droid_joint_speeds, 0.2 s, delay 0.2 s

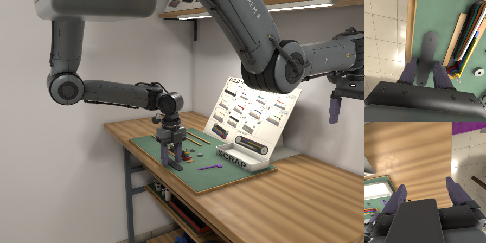R joints 39 -3 -5 61 2 -100 3, 636 -194 224, 0 0 -100, 0 -100 0, 94. L joints -15 9 0 99 -55 -79 -33, 306 236 27, 0 0 -100, 100 0 0, 41. Torso joints 650. Base. Camera -161 -628 452, 49 83 -28, 86 -51 0

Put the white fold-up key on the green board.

[0.00, 0.00, 0.00, 0.00, 0.00, 0.00, 0.00, 0.00, 0.02, -0.66, 0.71, 0.32, -0.58, -0.57, -0.25, 0.57, 0.000, 0.000, 0.000, 0.00]
